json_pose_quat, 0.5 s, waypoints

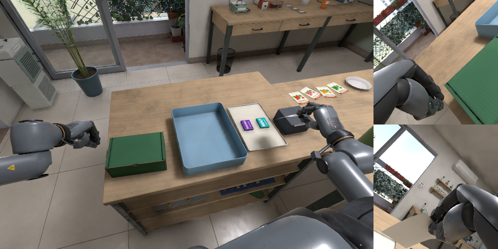R 393 -585 980, 75 -19 -64, 61 -17 77, 0, tips 17 42 122, 24 53 124, 6 56 124, -13 51 120. L 575 157 929, 3 -6 -100, -92 39 -5, 0, tips 17 -40 123, 24 -52 124, 6 -50 124, -13 -51 121. Base. Head -21 49. Camera 123 -27 1437, 62 -23 -75, -35 -94 0
{"right": {"position": [0.393, -0.585, 0.980], "rotation": [0.335, 0.719, 0.549, 0.262], "gripper": 0.000, "thumb": [0.017, 0.042, 0.122], "index": [0.024, 0.053, 0.124], "middle": [0.006, 0.056, 0.124], "ring": [-0.013, 0.051, 0.120]}, "left": {"position": [0.575, 0.157, 0.929], "rotation": [0.004, 0.553, -0.833, 0.032], "gripper": 0.000, "thumb": [0.017, -0.040, 0.123], "index": [0.024, -0.052, 0.124], "middle": [0.006, -0.050, 0.124], "ring": [-0.013, -0.051, 0.121]}, "base": [0.000, 0.000, 0.000], "head": [-0.358, 0.850]}

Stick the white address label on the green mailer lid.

{"right": {"position": [0.424, -0.466, 0.990], "rotation": [0.300, 0.638, 0.639, 0.308], "thumb": [0.019, 0.053, 0.118], "index": [0.023, 0.045, 0.121], "middle": [0.006, 0.052, 0.122]}, "left": {"position": [0.573, 0.156, 0.930], "rotation": [0.004, 0.556, -0.831, 0.032], "thumb": [0.017, -0.042, 0.123], "index": [0.024, -0.049, 0.124], "middle": [0.006, -0.050, 0.125]}, "head": [-0.356, 0.850]}
